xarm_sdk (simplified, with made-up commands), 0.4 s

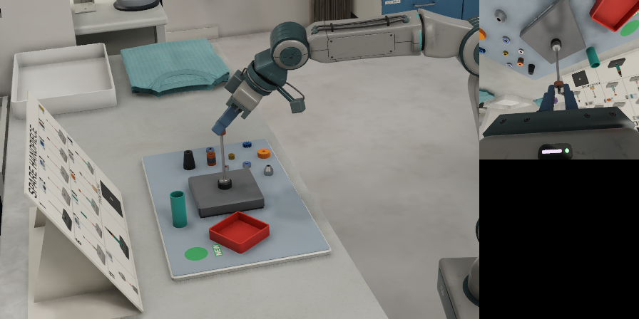R 633 -66 178, 62 -15 -77, 24 97 1, 17. Base. Camera 529 1363 852, 4 -88 -47, -100 -2 -5
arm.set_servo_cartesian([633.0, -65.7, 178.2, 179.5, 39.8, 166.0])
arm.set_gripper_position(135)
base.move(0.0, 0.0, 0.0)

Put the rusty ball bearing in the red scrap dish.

arm.set_servo_cartesian([633.0, -65.7, 193.1, 179.5, 39.8, 166.0])
arm.set_gripper_position(0)
